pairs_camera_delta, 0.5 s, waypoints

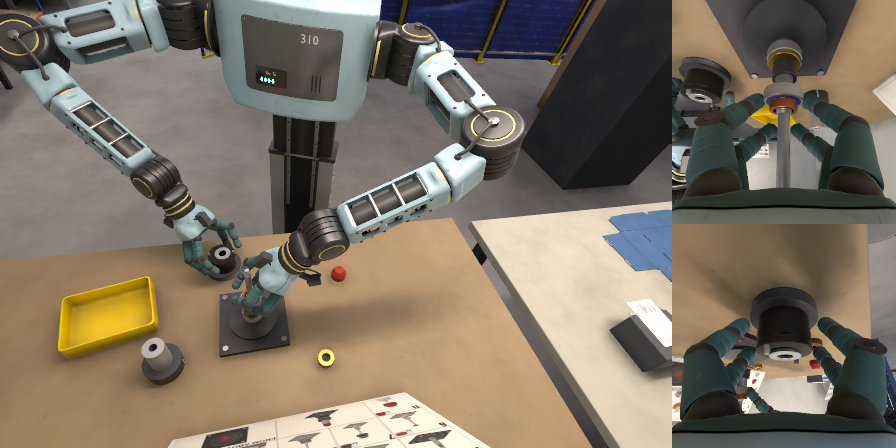R -267 75 785, 41 76 51, 38 -65 66, 70, tips 18 -43 131, 19 43 131, -19 43 131, -19 -43 131. L -175 136 652, -71 54 45, 14 74 -66, 37, tips 18 26 131, 19 -27 131, -19 -16 129, -19 16 129. Base. Camera 1544, 11 -68 -73

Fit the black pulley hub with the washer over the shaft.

R: position x=+0 y=+0 z=+0 grip=+1 thumb thumb_x=+0 thumb_y=+0 thumb_z=+0 index index_x=+0 index_y=+1 index_z=+0 middle middle_x=+0 middle_y=-1 middle_z=+0 ring ring_x=+0 ring_y=+0 ring_z=+0 | L: position x=-2 y=+11 z=+12 rotation rx=-0.1 ry=+0.0 rz=-0.1 grip=-15 thumb thumb_x=+0 thumb_y=-7 thumb_z=-2 index index_x=+0 index_y=+11 index_z=-3 middle middle_x=+0 middle_y=+1 middle_z=-1 ring ring_x=+0 ring_y=-1 ring_z=-1 | base forward=+0 left=+0 turn_left=+0.0
